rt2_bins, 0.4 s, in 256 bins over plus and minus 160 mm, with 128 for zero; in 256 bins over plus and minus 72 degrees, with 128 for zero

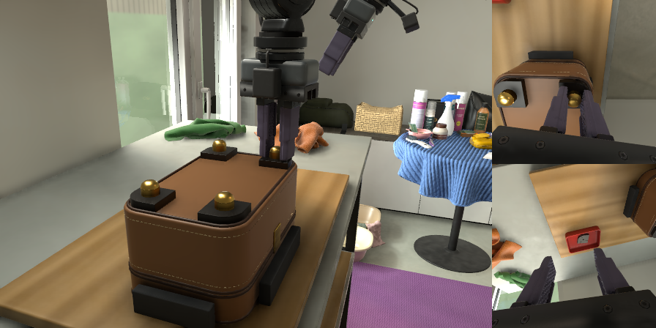R 363 -208 248, 47 6 -88, 9 99 11, 56. L 419 43 156, 0 0 -100, -95 31 0, 21. Base. Camera 342 583 319, 21 -92 -33, -97 -22 0

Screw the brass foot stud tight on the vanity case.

0 128 128 128 128 128 128 102 128 128 133 128 128 128 147 128 128 128
